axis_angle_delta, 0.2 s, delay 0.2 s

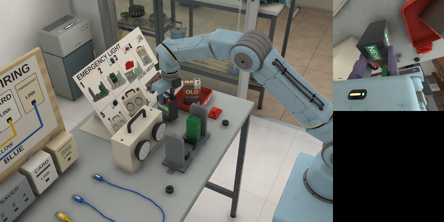R 681 -27 109, 0 0 -100, -27 -96 0, 47. Camera 115 893 928, 42 -65 -64, -86 -51 -4

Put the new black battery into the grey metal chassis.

position: -1.7 2.1 9.0; rotation: 0.03 -0.05 1.00 14.2; gripper: 3.5
